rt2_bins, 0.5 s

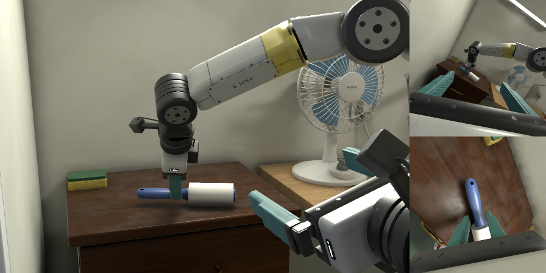R 856 -102 53, 30 -49 -82, 35 -74 57, 38. L 469 252 232, 71 -70 -7, -65 -69 32, 110. Camera 342 728 396, 46 -86 -23, -88 -47 0

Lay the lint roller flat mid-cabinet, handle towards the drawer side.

0 134 118 111 128 128 128 168 128 128 128 128 128 128 0
